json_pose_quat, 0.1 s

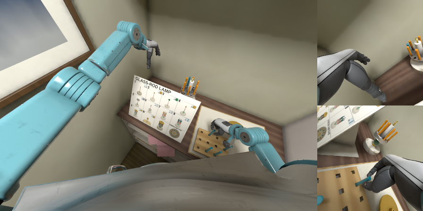R 288 -367 101, 0 0 -100, 100 6 0, 7, tips 15 31 124, 16 63 125, 6 44 74. L 656 -57 355, 10 -11 -99, -80 58 -15, 96, tips 15 12 123, 21 -106 124, 4 -106 125. Base. Camera 100 -10 700, 57 -8 -82, -14 -99 0
{"right": {"position": [0.288, -0.367, 0.101], "rotation": [0.002, -0.685, -0.728, 0.000], "gripper": 0.007, "thumb": [0.015, 0.031, 0.124], "index": [0.016, 0.063, 0.125], "middle": [0.006, 0.044, 0.074]}, "left": {"position": [0.656, -0.057, 0.355], "rotation": [0.021, -0.452, 0.889, -0.073], "gripper": 0.096, "thumb": [0.015, 0.012, 0.123], "index": [0.021, -0.106, 0.124], "middle": [0.004, -0.106, 0.125]}, "base": [0.000, 0.000, 0.000]}

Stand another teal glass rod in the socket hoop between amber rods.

{"right": {"position": [0.288, -0.367, 0.099], "rotation": [0.002, -0.695, -0.719, 0.000], "gripper": 0.001, "thumb": [0.015, 0.036, 0.124], "index": [0.016, 0.060, 0.125]}, "left": {"position": [0.655, -0.057, 0.356]}}
